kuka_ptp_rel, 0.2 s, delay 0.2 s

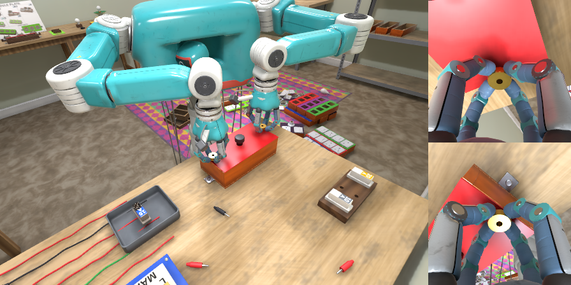R joints 81 34 -66 91 -96 93 54, 473 -85 78, -1 1 -100, -95 -30 0, 17, tips 0 -15 122, 15 0 122, 0 15 122, -16 0 122. L joints 82 40 -71 109 -93 91 -54, 401 93 77, 0 1 -100, -76 -64 0, 17, tips 0 15 122, 15 0 122, 0 -16 121, -15 0 122. Torso joints 376. Base. Camera 914 -197 481, -76 20 -62, 30 95 -6

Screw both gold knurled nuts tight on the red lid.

R: PTP_REL {A1 -0.54, A2 -0.18, A3 0.76, A4 0.17, A5 -0.65, A6 0.53, A7 25.18}
R: GRIP(2.7)
L: PTP_REL {A1 0.37, A2 0.14, A3 -0.31, A4 0.11, A5 0.19, A6 -0.23, A7 -25.04}
L: GRIP(2.8)
